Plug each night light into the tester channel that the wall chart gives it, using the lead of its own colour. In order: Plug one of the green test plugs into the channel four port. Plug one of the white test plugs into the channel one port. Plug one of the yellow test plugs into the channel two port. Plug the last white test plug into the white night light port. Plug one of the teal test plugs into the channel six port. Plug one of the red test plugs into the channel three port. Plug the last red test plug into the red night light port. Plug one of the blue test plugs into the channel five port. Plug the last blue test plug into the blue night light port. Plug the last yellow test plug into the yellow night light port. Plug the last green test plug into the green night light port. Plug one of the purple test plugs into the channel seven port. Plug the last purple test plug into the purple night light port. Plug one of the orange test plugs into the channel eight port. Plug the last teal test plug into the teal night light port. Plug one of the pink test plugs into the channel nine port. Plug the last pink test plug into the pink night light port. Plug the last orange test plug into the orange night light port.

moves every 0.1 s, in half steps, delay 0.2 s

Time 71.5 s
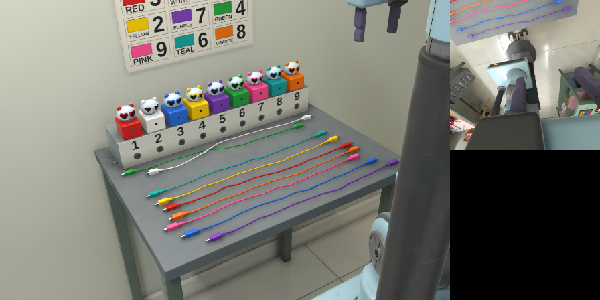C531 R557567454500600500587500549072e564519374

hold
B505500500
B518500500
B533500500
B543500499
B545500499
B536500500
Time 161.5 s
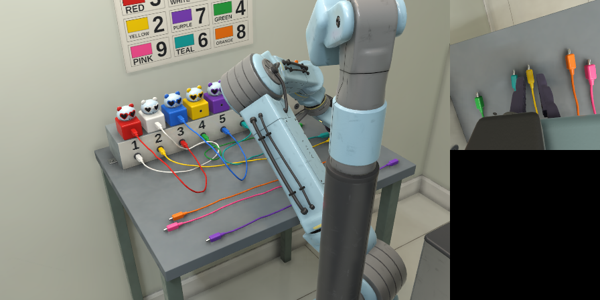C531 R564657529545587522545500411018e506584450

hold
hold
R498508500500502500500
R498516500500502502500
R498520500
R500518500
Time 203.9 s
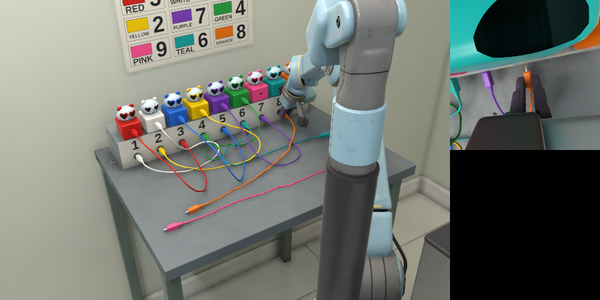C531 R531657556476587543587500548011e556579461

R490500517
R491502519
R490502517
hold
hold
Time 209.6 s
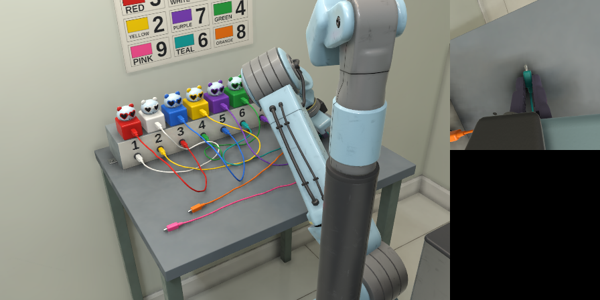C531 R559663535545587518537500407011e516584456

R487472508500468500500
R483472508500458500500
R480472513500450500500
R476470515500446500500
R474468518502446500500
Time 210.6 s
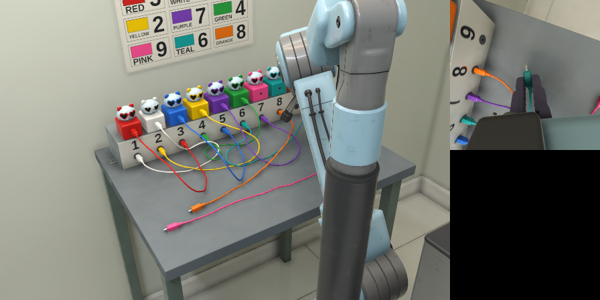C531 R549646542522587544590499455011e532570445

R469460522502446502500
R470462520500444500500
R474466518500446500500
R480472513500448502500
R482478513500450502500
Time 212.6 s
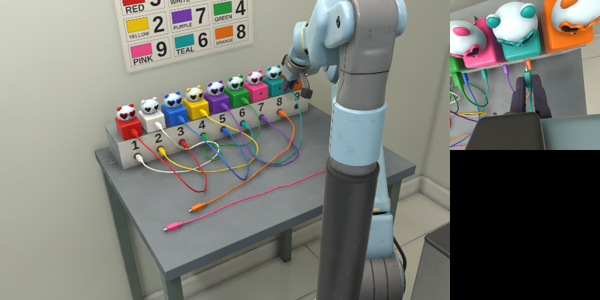C531 R533635554476587544587500549011e553573453

R492504513
R492500515
R492500517
R493502519
R491502519
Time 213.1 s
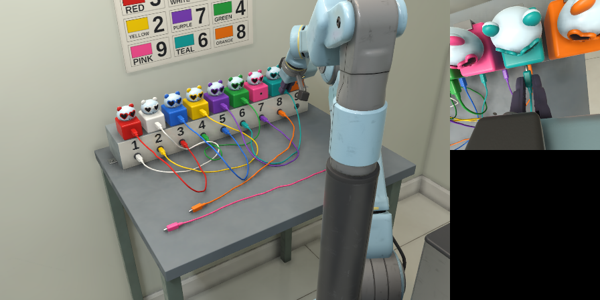C531 R531637557476587543587500549011e552575456

R492502517
hold
hold
R499502504
R502502498
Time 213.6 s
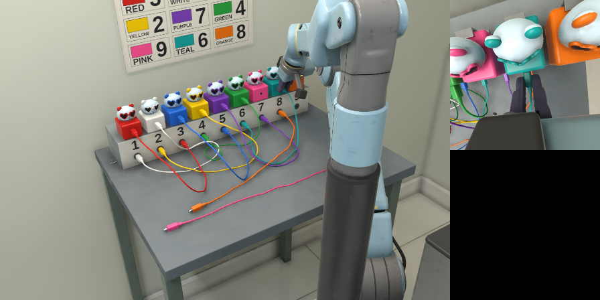C531 R530637558476587542587500549011e551576458

hold
R502502498
hold
hold
R500500500500500500500
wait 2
R500500500
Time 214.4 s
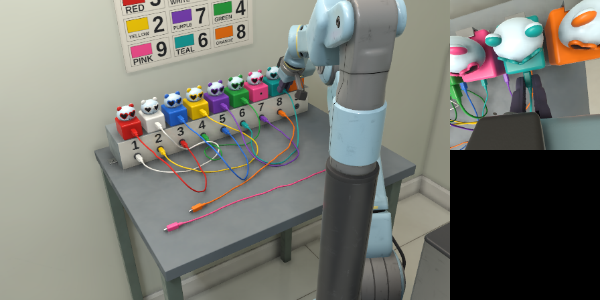C531 R530637558476586544587499549011e552576457

R500500500500500500510
R500500500500500500507
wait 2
R502494498
R505484489498502500500
R511476478498506500500
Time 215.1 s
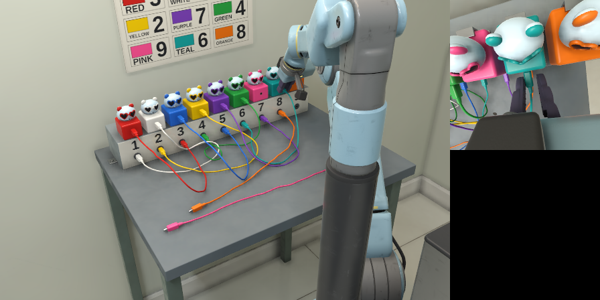C531 R530637558476586544587499549018e552576457

R518478467498516500500
R527486460500528500500
R534498451500540500500
R539508444500548500500
R542514442500550500500
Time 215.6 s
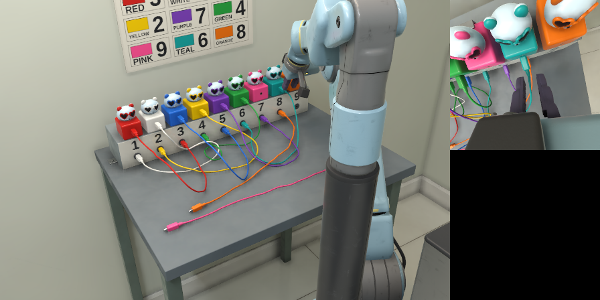C531 R534633552481587546592500538018e551570449

R544516441500552500500
R546518441498552498500
R546520441498550498500
R546520441500550498500
R546522439500550498500
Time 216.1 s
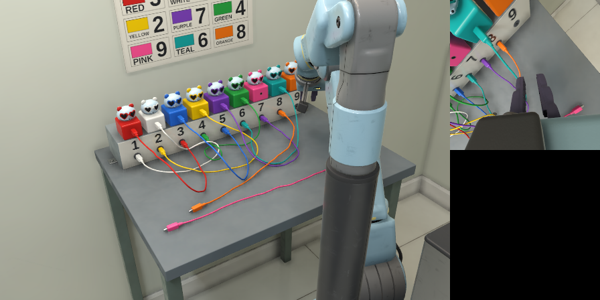C531 R546636536503587550600501492018e545563435

R548524439500552500500
R548524441500550500500
R548526441500550498500
R547532443498550498500
R543540448498550498500
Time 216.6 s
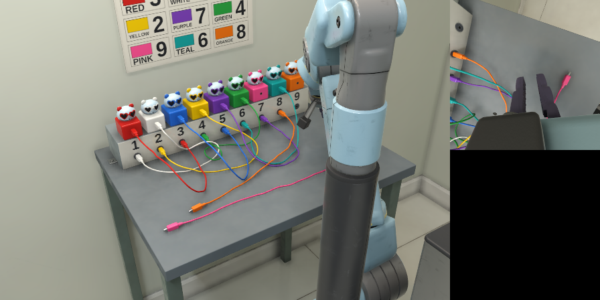C531 R559642520525587543585501447018e540560427

R538542454500548498500
R531542463500540500500
R525540474500528500500
R512536486500514500500
R503526495
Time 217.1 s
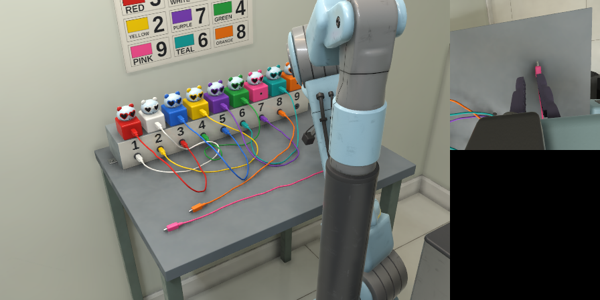C531 R571652507542587527554500416018e533562428

hold
R500504500
hold
hold
hold
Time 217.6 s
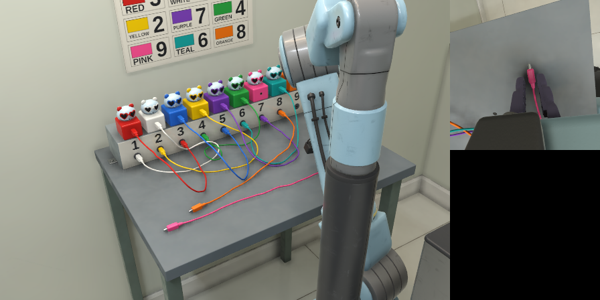C531 R572658505543587525549500413018e531564432

R502508498498502500500
R504516497496504503500
R502520500
R500518500
R500514498
R502508500500500500482
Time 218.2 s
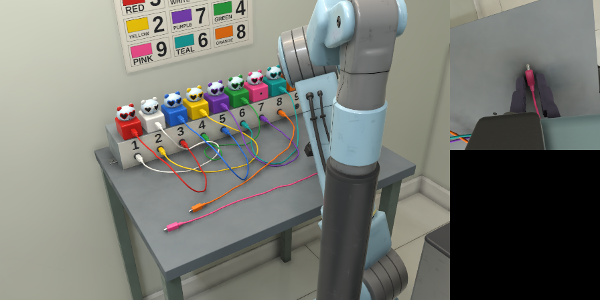C531 R573661505543588523548499412018e530565434

hold
hold
hold
hold
hold
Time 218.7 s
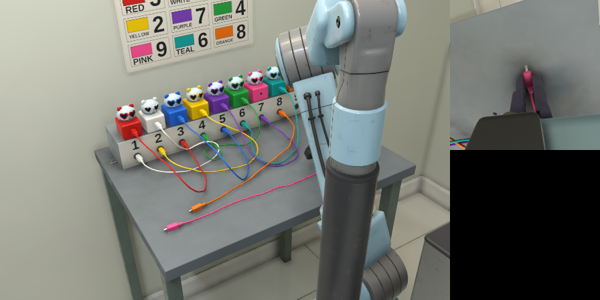C531 R573663504543587523548499412011e530566435

R500498500
R498484502
R497468506500496500500
R489454522500482500500
R481448539500468500500
R475444554500458500500
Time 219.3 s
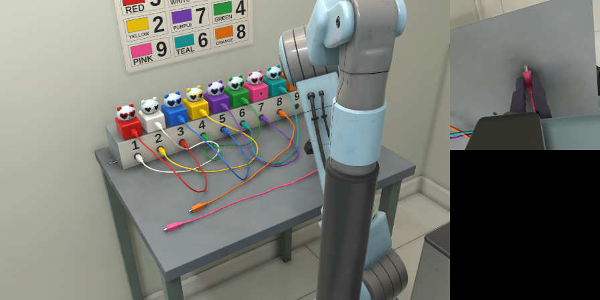C531 R572658506542588524550499413011e531564433

R474446560502454500500
R472450564502450500500
R473456566500448500500
R473462566500448500500
R475466566502450500500
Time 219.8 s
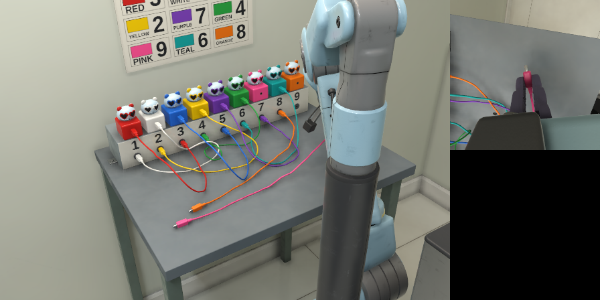C531 R565644521529587539581499442011e539561430

R473468568502450500500
R472470573500450502500
R472472575500448502500
R472478573500448502500
R472488573502448500500
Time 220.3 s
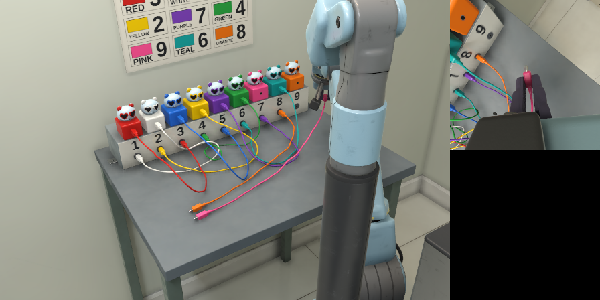C531 R557635540508587548599500485011e547564437

R475502570502448500500
R480526557500448502500
R482548545500450502500
R486568532500462502500
R491576521500476500500
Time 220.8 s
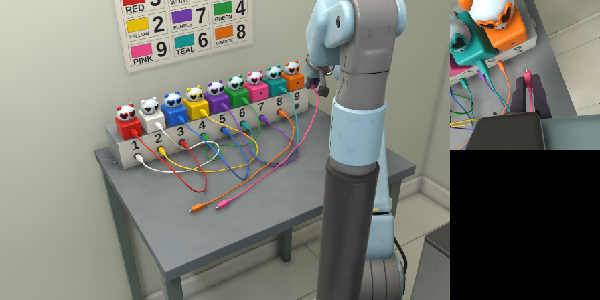C531 R550635557484587546594500533011e556572453

R494564513500488500500
R495540507
R498518502
R500508500500500500500
hold
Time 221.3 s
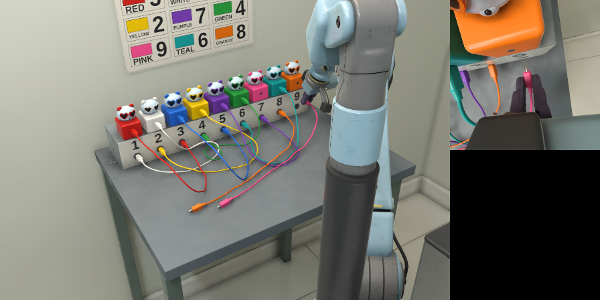C531 R548650562476587543588500548011e562580462

hold
R496508499500498500500
R492516499
R492522501
R495524505
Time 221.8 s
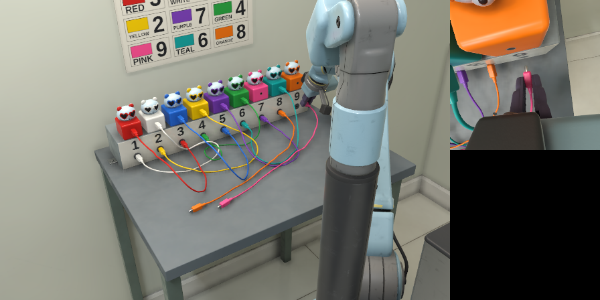C531 R548651561476587543587500549011e562581462

R495520507
R493516509
R493508511
R494504515
R492500515
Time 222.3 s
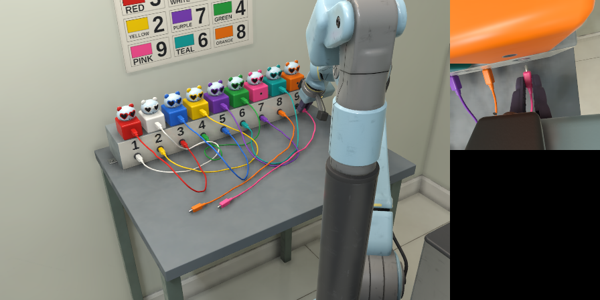C531 R546657563476587543587500549011e562583465

R492500515
R490500517
R489500520
hold
hold
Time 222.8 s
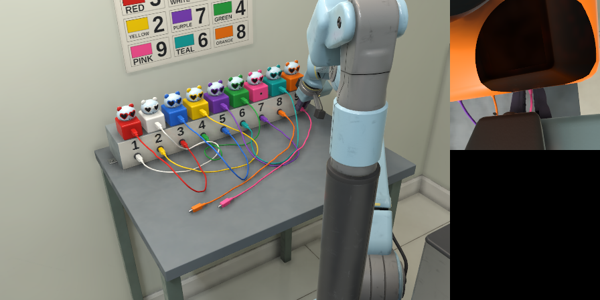C531 R544657566476587542587500549011e561586468

R499502504
R500502498
R502502498
hold
R500500498
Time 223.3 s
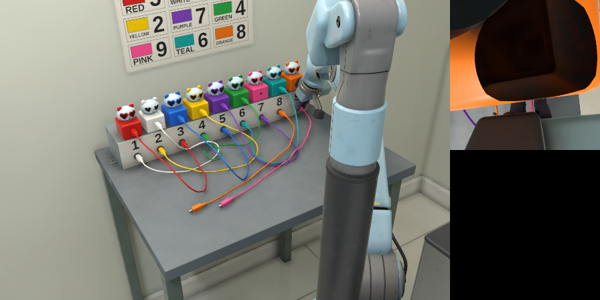C531 R544657566476587544587500549011e560586468

hold
R500500498500500500510
R500500498500500500507
hold
hold
R502498498
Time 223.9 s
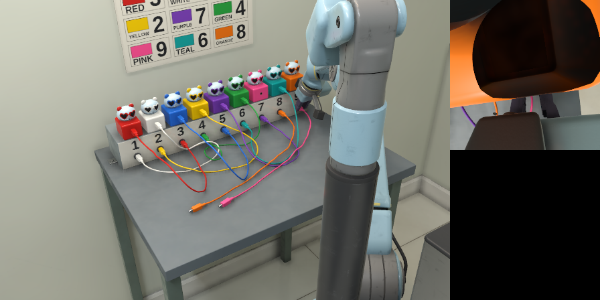C531 R544657566476587544587500549018e561585468

R503484492500498500500
R505466479500496500500
R510442454500484500500
R511424430500472500500
R508420414500462500500
R499428407500456500500
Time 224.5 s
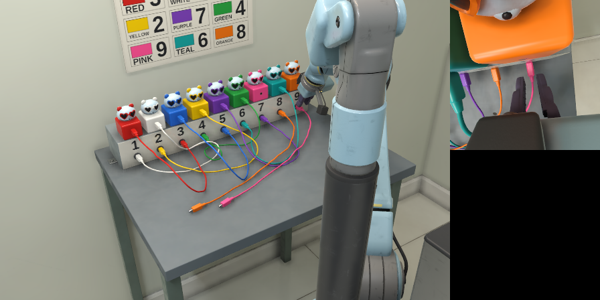C531 R545650561473587542585500553018e563581462

R493440402500452500500
R480452400500450500500
R464470400498450500500
R450486398498450500500
R440506403498452500500
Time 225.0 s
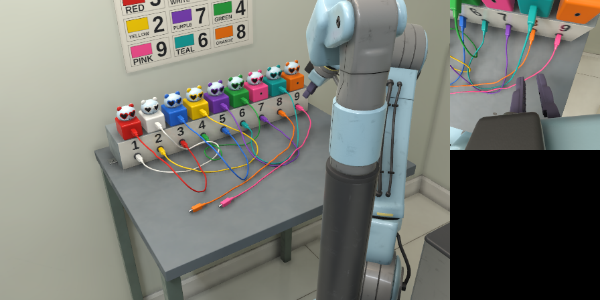C531 R545632536460587529557499582018e569568443

R434516404500452502500
R429522409500454502500
R427526407498454500500
R430528413498454500500
R430528413500452500500
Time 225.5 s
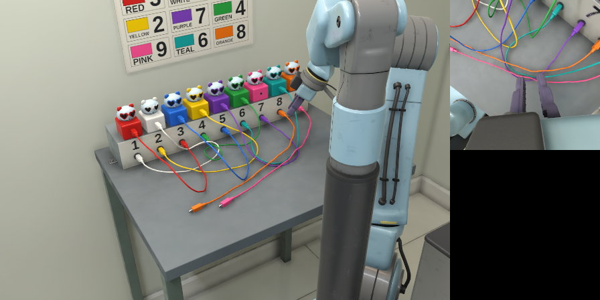C531 R529634509451586509516499599018e566561430

R428528413500452500500
R430530413500454500500
R431534412498454500500
R430536413498454500500
R430538417500454500500
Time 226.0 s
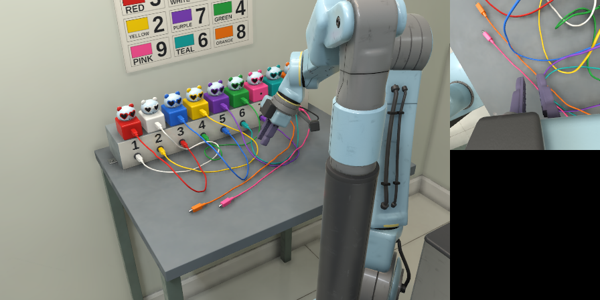C531 R511641485452587487473499596018e560559425

R432540418500456500500
R442542427500464500500
R454538444500472500500
R471534466500482500500
R488528487500492500500
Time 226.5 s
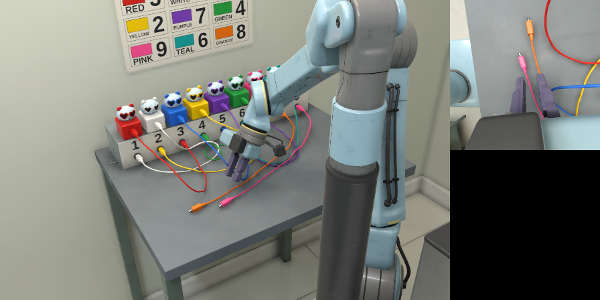C531 R493652463461587469437500578018e556560428

R497516496
R500506500
hold
hold
R506510497
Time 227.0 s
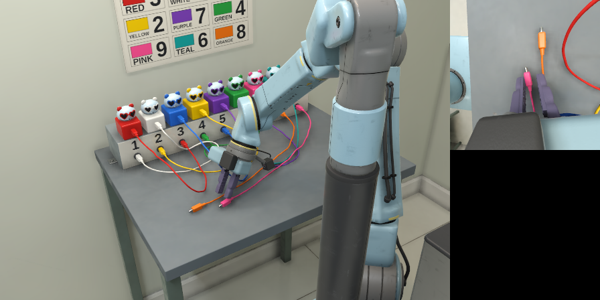C531 R490658458464587465430500572018e554562433

R510518497
R508522499
R502518500
R500514500
R500508500502500500482
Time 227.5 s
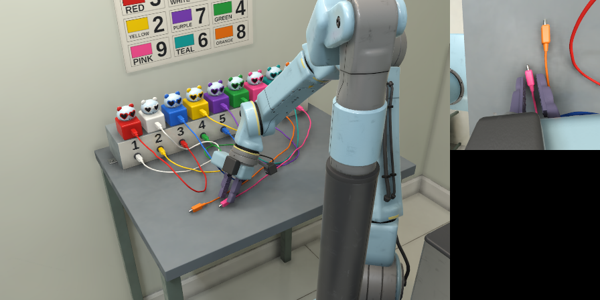C531 R491662458464587465431500572018e555563435

hold
hold
hold
R498496500
R500484502
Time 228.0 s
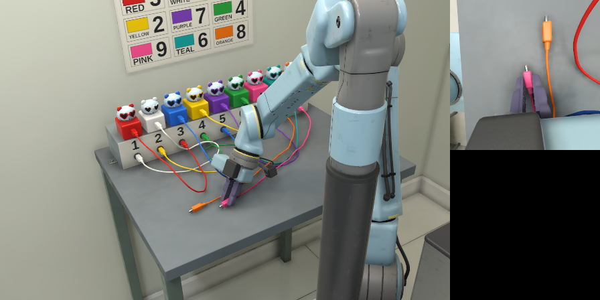C531 R491663458464587466431500572011e555563436

R503468508500506500500
R513456522500518500500
R524448541498532500500
R530446556498544500500
R533450564500548500500
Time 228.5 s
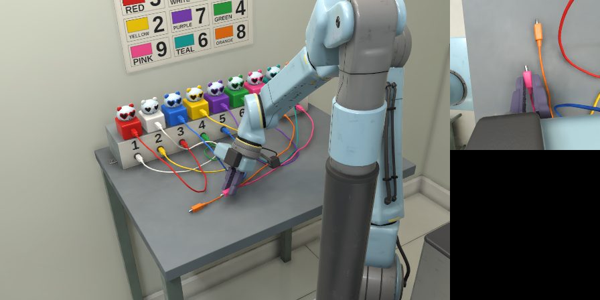C531 R493656461461587470438500578011e555561431

R534456570500550500500
R534460574498552500500
R533466576500550500500
R533468578500550500500
R533472580500552500500
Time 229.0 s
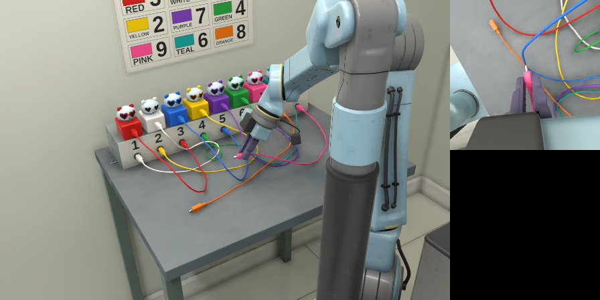C531 R501643480451587489479501598011e556558422

R531474581500552500500
R531474582500552500500
R531476582500552500500
R531478582502550500500
R530478585502550500500
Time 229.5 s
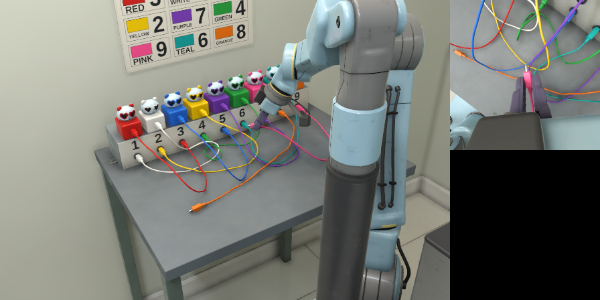C531 R510635502452587513528501596011e557559424

R528480587500552500500
R526484585500550500500
R527486591500550500500
R522490590500548500500
R518494584500544498500
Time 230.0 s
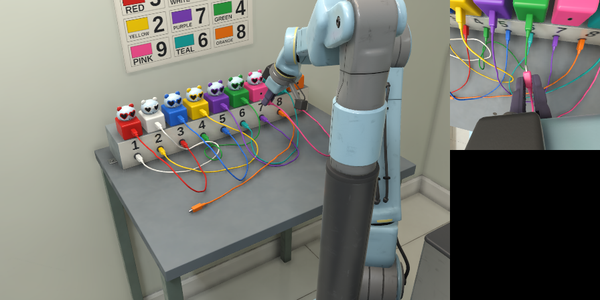C531 R517630526463587534569501573011e556561432

R509500569502534498500
R501508550502520500500
R494512531
R494508515500502500500
R497504505
